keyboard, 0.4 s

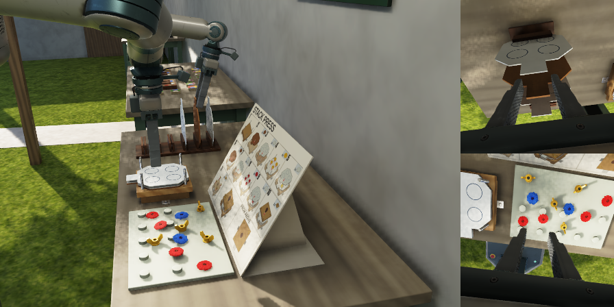R -193 404 984, 0 100 0, 21 0 -98, 40. L -125 419 1550, -28 96 -6, 21 0 -98, 52. Base. Camera 596, -1 37 93, 100 2 0

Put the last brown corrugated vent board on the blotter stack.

L> a1 x8
